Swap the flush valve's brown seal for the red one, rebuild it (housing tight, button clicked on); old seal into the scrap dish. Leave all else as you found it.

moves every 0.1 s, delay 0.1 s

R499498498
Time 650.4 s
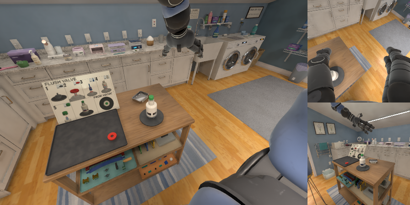C540 R535549403529564571595486473153t500408677i515590678m485590678e600441318

R499498498 B500500495
B500500482
B500500465
B500500451
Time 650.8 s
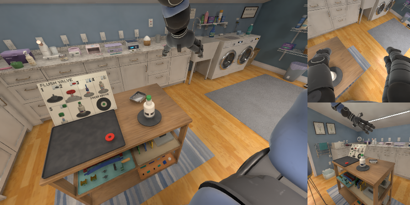C540 R535549402529564571595486473153t500408677i515590678m485590678e599441319

B500500440
B500500434
B500500435
B500500441
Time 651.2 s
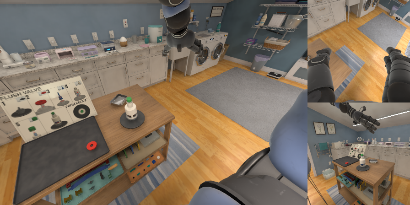C540 R535549402529564571595487474153t500408677i515590678m485590678e598441320

B500500451
B500500467
B500500484
hold
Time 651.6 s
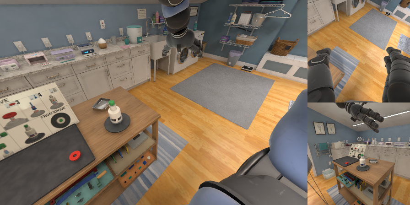C540 R535549403528564571596487474153t500408677i515590678m485590678e599441319

hold
hold
hold
R510497499501503503500t500503500i500497500m500497500
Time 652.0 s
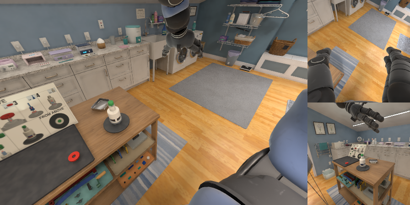C540 R535549403529564571595486474153t500408677i515590678m485590678e600441318

R521496501503506507500t500512500i500489500m500489500
R537495503504511512500i500488500m500488500
R548495504505515516500t500510499i500489499m500489499
R553498503506518520500t500508499i500490499m500490499
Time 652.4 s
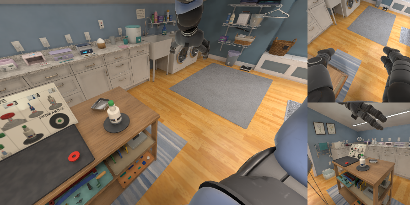C540 R547548404529565570593500462137t500419677i515579679m485579679e611445315

R553502501507519522500t500507500i500489500m500489500e569546489
R550507500506519522500t500506500i500488500m500488500e568554490
R547512499505519522500t500506500i500488500m500488500e563558489
R539517498504518522500t500507500i500488500m500488500e555556489
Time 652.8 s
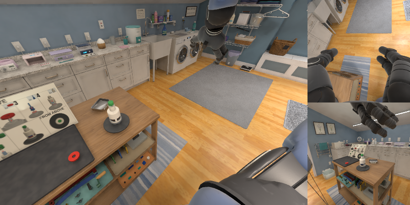C540 R568550405525569568574533441115t500428677i515565678m485565678e640463309

R532519498504516521500t500508500i500488500m500488500e547554489
R527520498503515519500t500509500i500488500m500488500e541553490
R519521497502513517500t500509500i500488500m500488500e535551493
R512520498502511516500t500509500i500488500m500488500e528549497
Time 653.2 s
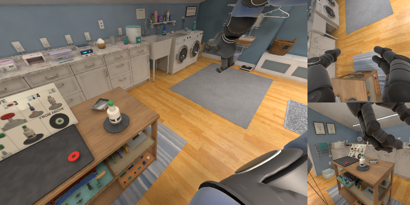C540 R582559405518572567544554429091t500438677i515551678m485551678e660486304

R509520499501510515500t500509500i500488500m500488500e525546496
R507520499501510515500t500509500i500488500m500488500e521540492
R503519499500509514500t500511500i500495500m500495500e516528490
R499518499500508513500t500512500i500495500m500495500e512518489
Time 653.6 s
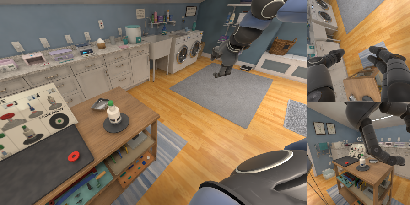C540 R585569405511575566519563425066t500449677i515537678m485537678e670503301

R496519499500507513500t500512500i500496500m500496500e510514488
R496520499500507513500t500512500e514527491
R491524500499508517500t500507499i500494499m500494499e515542498
R480534502498510523500t500503500i500499500m500499500
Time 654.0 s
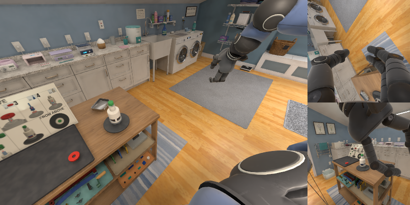C540 R585578405503576565498565424047t500463677i515533678m485533678e674510298

R469538504498511526500t500506499i500495499m500495499
R461536503497511525500t500502500i500501500m500501500
R456530502496509523500
R452525501496507521500
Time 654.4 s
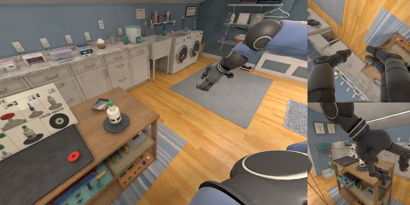C540 R570594407485577562463554424040t500468676i515530677m485530677e677526302

R450521500496505519500
R448518499495504518500
R447514499495503517500
R446510498495503515500
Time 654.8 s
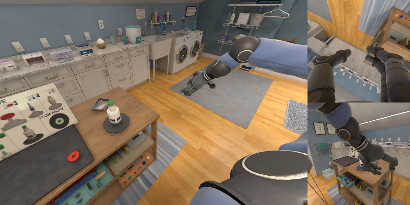C540 R549603408468574559444536425042t500467676i515531678m485531678e675542314

R446507496495503514500
R445506494495502513500
R445504492495501512500e475546533
R445501491495501511500e470543534
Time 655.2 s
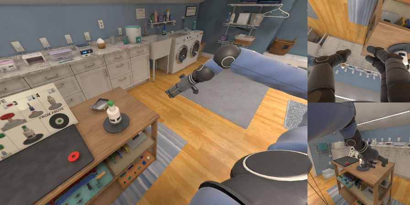C540 R526607406456571555436518425042t500467676i515531678m485531678e667566330

R446500490495501510500e466540534
R446498489495501509500e463537534
R446497487495500508500e461533533
R446496485495500508500
